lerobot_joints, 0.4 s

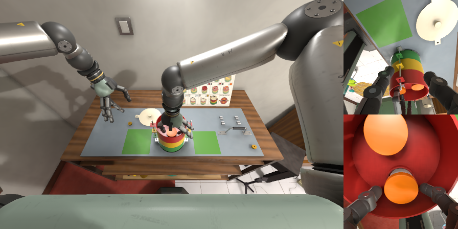R joints 112 10 -113 113 -63 13 -71, 418 2 192, -1 2 -100, -11 -99 -1, 56, tips 0 -38 145, 23 99 132, 0 36 147, -23 97 133. L joints 124 51 -125 103 -64 37 -61, 509 237 282, -10 -36 -93, 90 -42 6, 45, tips 0 44 145, 23 -92 137, 0 -18 157, -23 -92 137. Torso joints 800. Base. Head 0 52. Camera 131 2 699, 61 0 -79, 0 -100 0
{"right_j1.pos": 112.4, "right_j2.pos": 9.9, "right_j3.pos": -113.2, "right_j4.pos": 113.5, "right_j5.pos": -62.8, "right_j6.pos": 13.3, "right_j7.pos": -71.4, "right_grip.pos": 45, "right_thumb_x.pos": 0.0, "right_thumb_y.pos": -37.8, "right_thumb_z.pos": 145.0, "right_index_x.pos": 23.0, "right_index_y.pos": 99.4, "right_index_z.pos": 131.9, "right_middle_x.pos": 0.0, "right_middle_y.pos": 36.3, "right_middle_z.pos": 146.6, "right_ring_x.pos": -23.0, "right_ring_y.pos": 97.0, "right_ring_z.pos": 133.3, "left_j1.pos": 124.4, "left_j2.pos": 50.8, "left_j3.pos": -124.8, "left_j4.pos": 103.2, "left_j5.pos": -64.0, "left_j6.pos": 36.7, "left_j7.pos": -61.3, "left_grip.pos": 36, "left_thumb_x.pos": 0.0, "left_thumb_y.pos": 44.5, "left_thumb_z.pos": 145.0, "left_index_x.pos": 23.0, "left_index_y.pos": -92.4, "left_index_z.pos": 137.0, "left_middle_x.pos": 0.0, "left_middle_y.pos": -18.0, "left_middle_z.pos": 156.9, "left_ring_x.pos": -23.0, "left_ring_y.pos": -92.3, "left_ring_z.pos": 136.6, "t1.pos": 799.9, "forward.pos": 0.0, "left.pos": 0.0, "turn_left.pos": 0.0, "pan.pos": -0.1, "tilt.pos": 52.0}

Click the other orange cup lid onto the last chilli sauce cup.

{"right_j1.pos": 112.8, "right_j2.pos": 10.1, "right_j3.pos": -112.9, "right_j4.pos": 113.6, "right_j5.pos": -63.1, "right_j6.pos": 13.8, "right_j7.pos": -71.4, "right_grip.pos": 45, "right_thumb_x.pos": 0.0, "right_thumb_y.pos": -37.9, "right_thumb_z.pos": 145.0, "right_index_x.pos": 23.0, "right_index_y.pos": 102.4, "right_index_z.pos": 129.4, "right_middle_x.pos": 0.0, "right_middle_y.pos": 37.0, "right_middle_z.pos": 146.6, "right_ring_x.pos": -23.0, "right_ring_y.pos": 101.6, "right_ring_z.pos": 130.3, "left_j1.pos": 124.4, "left_j2.pos": 50.8, "left_j3.pos": -124.8, "left_j4.pos": 103.2, "left_j5.pos": -64.0, "left_j6.pos": 36.7, "left_j7.pos": -61.3, "left_grip.pos": 36, "left_thumb_x.pos": 0.0, "left_thumb_y.pos": 44.8, "left_thumb_z.pos": 145.3, "left_index_x.pos": 23.0, "left_index_y.pos": -92.2, "left_index_z.pos": 137.0, "left_middle_x.pos": 0.0, "left_middle_y.pos": -18.4, "left_middle_z.pos": 157.1, "left_ring_x.pos": -23.0, "left_ring_y.pos": -91.9, "left_ring_z.pos": 137.3, "t1.pos": 799.9, "forward.pos": 0.0, "left.pos": 0.0, "turn_left.pos": 0.0, "pan.pos": 0.0, "tilt.pos": 52.0}
